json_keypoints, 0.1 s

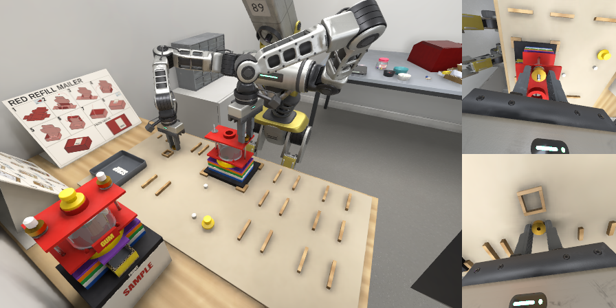R 417 -288 844, 0 0 -100, 1 -100 0, 25. L 421 63 1013, 0 0 -100, 99 -14 0, 32. Base. Camera 930 336 1398, -66 -43 -62, -52 85 -3
{"right": {"points": [416.9, -288.0, 963.6, 416.5, -265.2, 843.6, 416.7, -309.8, 843.5]}, "left": {"points": [420.6, 63.9, 1132.6, 446.5, 59.6, 1012.7, 395.5, 67.1, 1012.5]}, "base": [0.0, 0.0, 0.000]}

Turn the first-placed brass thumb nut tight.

{"right": {"points": [416.8, -288.0, 963.4, 416.5, -269.6, 843.5, 416.7, -305.4, 843.4]}, "left": {"points": [420.3, 63.8, 1132.5, 439.9, 64.7, 1012.5, 401.7, 62.0, 1012.4]}}
